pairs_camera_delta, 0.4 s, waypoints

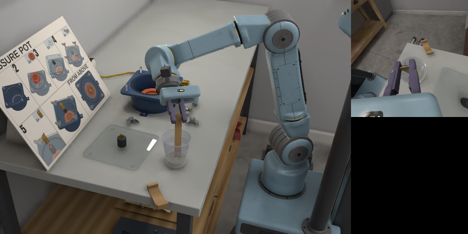R 0 3 1074, 18 85 -50, -97 9 -21, 17. Camera 732, 3 -84 -55

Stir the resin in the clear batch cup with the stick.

position x=-14 y=+8 z=-13 rotation rx=+0.0 ry=+0.0 rz=-0.1 grip=-16
